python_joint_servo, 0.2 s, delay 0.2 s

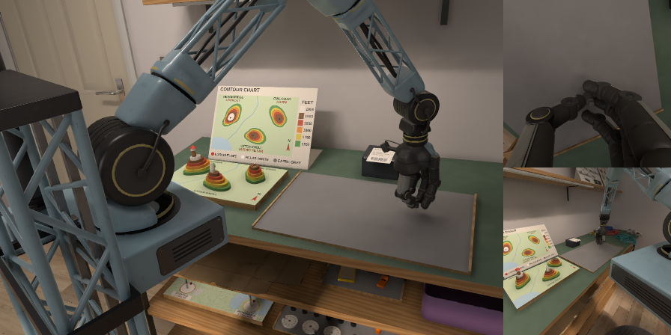R joints 8 48 -12 98 20 30 -24, 758 -200 64, 11 -1 -99, 99 -13 11, 12, tips 0 -14 174, 30 1 174, 0 21 179, -30 1 174. Torso joints 566. Base. Camera -219 -661 661, 59 69 -42, 73 -68 -9
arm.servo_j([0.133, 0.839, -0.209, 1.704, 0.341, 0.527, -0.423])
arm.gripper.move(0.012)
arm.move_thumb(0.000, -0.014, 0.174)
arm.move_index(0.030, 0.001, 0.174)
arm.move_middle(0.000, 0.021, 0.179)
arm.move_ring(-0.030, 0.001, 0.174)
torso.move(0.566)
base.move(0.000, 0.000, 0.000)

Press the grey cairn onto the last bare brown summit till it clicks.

arm.servo_j([-0.056, 0.666, -0.274, 1.850, 0.340, 0.542, -0.302])
arm.gripper.move(0.000)
arm.move_thumb(0.000, -0.005, 0.171)
arm.move_middle(0.000, 0.004, 0.173)
arm.move_ring(-0.030, 0.001, 0.175)
torso.move(0.565)
